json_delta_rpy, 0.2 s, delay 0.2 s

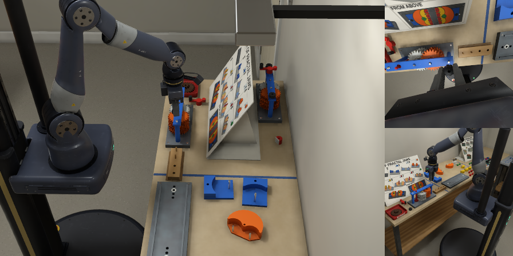R 399 158 964, 1 0 -100, 17 -99 0, 22. Base. Camera 527 -1120 2022, -4 75 -67, 100 4 -2

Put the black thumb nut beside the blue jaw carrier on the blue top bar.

{"arm": {"position": {"x": 1.7, "y": 0.5, "z": -14.4}, "grip": 0.11}}
